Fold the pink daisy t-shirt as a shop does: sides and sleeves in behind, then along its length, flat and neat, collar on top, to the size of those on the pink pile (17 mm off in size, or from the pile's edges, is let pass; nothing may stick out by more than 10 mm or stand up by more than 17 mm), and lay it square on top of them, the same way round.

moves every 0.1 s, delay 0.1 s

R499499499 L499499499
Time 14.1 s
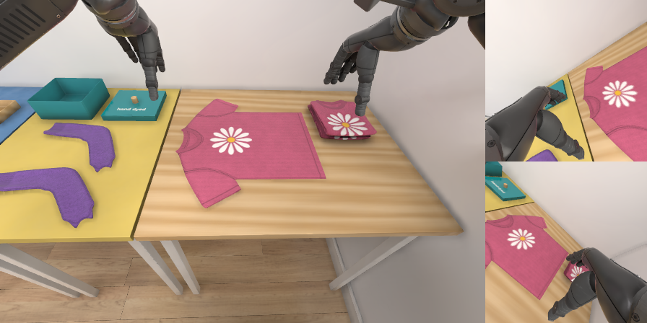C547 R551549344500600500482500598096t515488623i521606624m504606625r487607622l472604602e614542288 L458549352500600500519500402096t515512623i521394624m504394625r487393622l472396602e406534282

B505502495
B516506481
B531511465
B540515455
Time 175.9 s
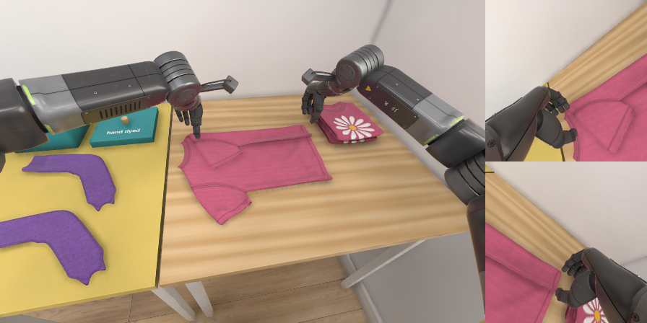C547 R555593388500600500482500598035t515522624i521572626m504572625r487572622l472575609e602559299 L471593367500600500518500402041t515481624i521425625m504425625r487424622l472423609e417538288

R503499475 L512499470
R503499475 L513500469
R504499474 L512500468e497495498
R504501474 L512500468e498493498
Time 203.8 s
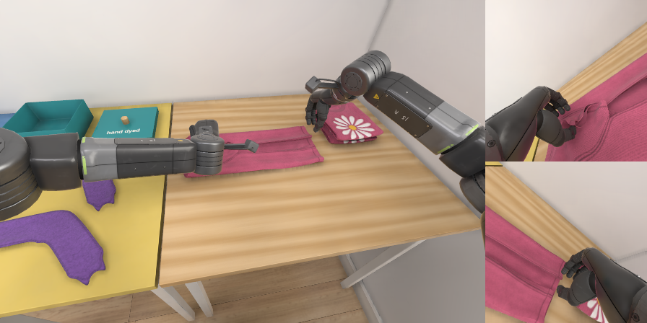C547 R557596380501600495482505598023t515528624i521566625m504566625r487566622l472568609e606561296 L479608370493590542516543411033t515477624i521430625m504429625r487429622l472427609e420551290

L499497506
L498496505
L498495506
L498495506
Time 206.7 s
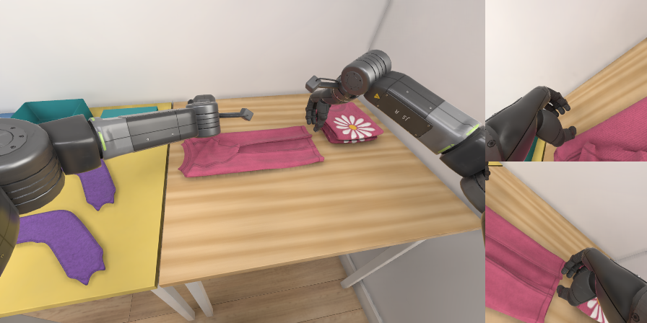C547 R557595380501600495482505598023t515528624i521566625m504566625r487566622l472568609e606560295 L476601389493590542516543411033t515477624i521430625m504429625r487429622l472427609e428550292

R494499499500499500500 L493499497500499500500 B501499496
R490499499 L491499496e495496499 B502498494
R488498499500498500500 L488499494500498500500 B502498493
R486498499500498500500 L485498493500498500500 B503498491
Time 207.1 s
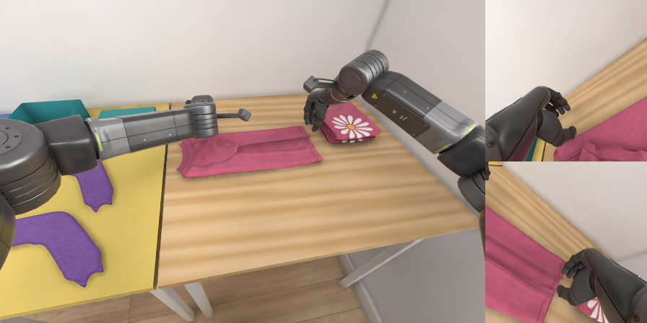C547 R555596380501600495481505598023t515528624i521566625m504566625r487566622l472568609e605561296 L474601388492591542517542411033t515477624i521430625m504429625r487429622l472427609e426549291

R482498498500497500500 L481498491500498500500 B504497489
R479498498500497500500 L479498490500497500500 B505497487
R477499498500497500500 L477499489500497500500 B505496485
R476499498500497500500 L475499488500496500500 B505496483
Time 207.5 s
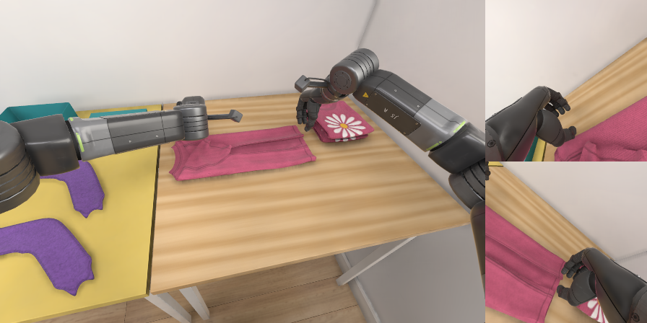C547 R549595380501600495478505597023t515528624i521566625m504566625r487566622l472568609e602561298 L468600385491590542519543412033t515477624i521430625m504429625r487429622l472427609e420548290

R473498497500496500500 L472498486500496500500e479496492 B505495482
R471498496500496500500 L471498485500496500500e479495491 B506495481
R469499496500496500500 L469499484500496500500e477495489 B507495480
R467499495500495500500 L468499483500495500500e477496488 B507495478
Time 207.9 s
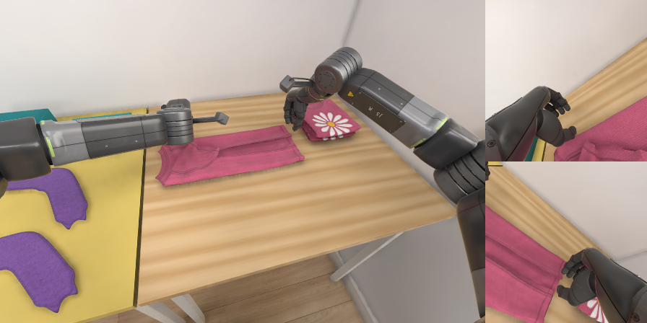C547 R539595379502600495473505596023t515528624i521566625m504566625r487566622l472568609e598561301 L458600380489590541524543413033t515477624i521430625m504429625r487429622l472427609e412547286

R466499495500495500500 L466500481500495500500 B507494477
R465498494501495500500 L466499480500495500500 B507494477
R464498493501495500500 L465499478500495500500 B508494477
R463499492500495500500 L465499478499495500500e474499482 B508494476
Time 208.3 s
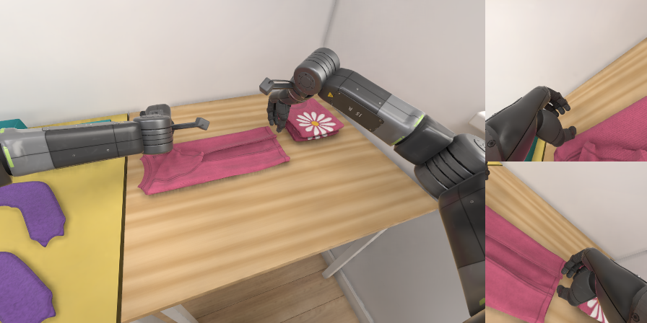C547 R526595378502600495467505594023t515528624i521566625m504566625r487566622l472568609e591561305 L445601374486590541529543415033t515477624i521430625m504429625r487429622l472427609e402546281

R463499492500495500500 L464499477499494500500e475496481 B508494475
R463499491500494500500 L465499476500494500500e476496480 B508494474
R463498490500494500500 L466498475500494500500e476498478 B508493474
R463498489500494500500 L466499475500495500500e477499477 B508493475
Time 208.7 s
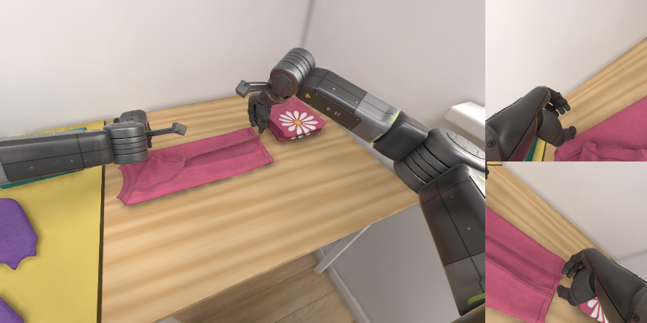C547 R512595375503600495461505592023t515528624i521566625m504566625r487566622l472568609e583561308 L432600365483590539536543417033t515477624i521430625m504429625r487429622l472427609e392545273

R464499489500495500500 L467499475500495500500e478499477 B508494475
R465499489500495500500 L468500474500495500500 B508494475
R466500489500495500500 L469499474499494500500 B508494476
R467498488500495500500 L470498474499494500500 B508494477
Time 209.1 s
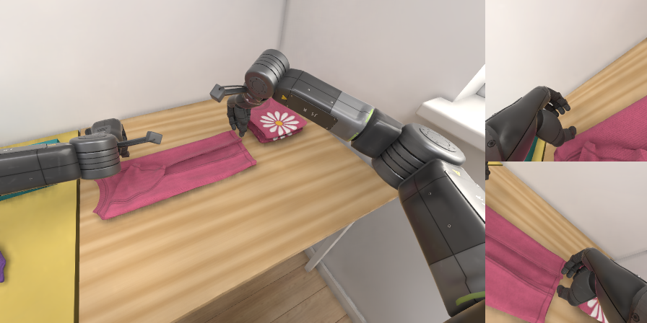C547 R498595371503600495454506589023t515528624i521566625m504566625r487566622l472568609e574561311 L419601355481590538542543420033t515477624i521430625m504429625r487429622l472427609e383544264

R469499487500495500500 L473498475500495500500 B507494478
R470498487500495500500 L473499475500496500500e484499475 B507494478
R473499488501495501500 L476499476500496500500 B507495480
R475498489501496501500 L478498477500496500500 B506496481
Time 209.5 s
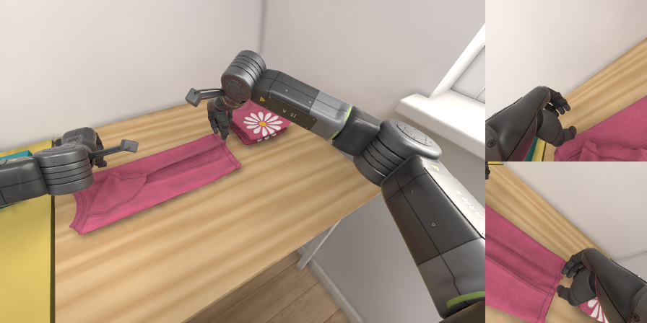C547 R486595367504600495448506585023t515528624i521566625m504566625r487566622l472568609e566561313 L407601345478591536547542423033t515477624i521430625m504429625r487429622l472427609e376545254

R476500489500496500500 L479500478500496500500 B506496482
R478498489500496500500 L481499480500496500500 B505496483
R480499489 L483499481500496500500 B505496485
R483499491500497500500 L486499484500497501500 B504496487
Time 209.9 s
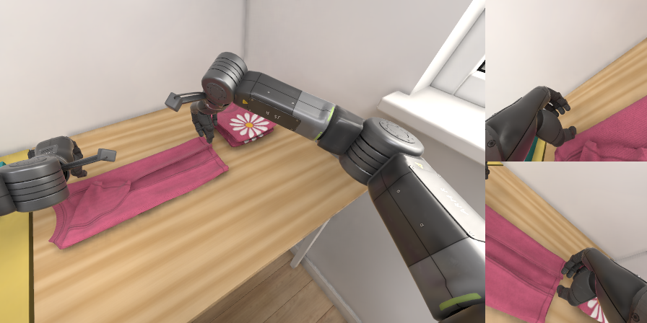C547 R477595363504600496444506583023t515528624i521566625m504566625r487566622l472568609e560560314 L400600338477591536551542425033t515477624i521430625m504429625r487429622l472427609e372545246

R485499491 L488498485500498501500 B504497488
R488499493500498500500 L490499488500498500500 B503498490
R490499494500498501500 L492499489500498500500e497497491 B503498492
R493498495 L494499492e499497495 B502498494
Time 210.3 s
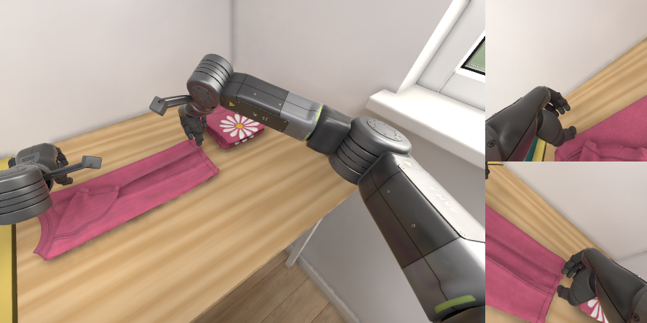C547 R469595360504600496441506580023t515528624i521566625m504566625r487566622l472568609e555560314 L393600332475590535554543427033t515477624i521430625m504429625r487429622l472427609e369546238

R496498497 L497498495500499500500e499498496 B501499496
R499499498 L499498497
R499499498
hold
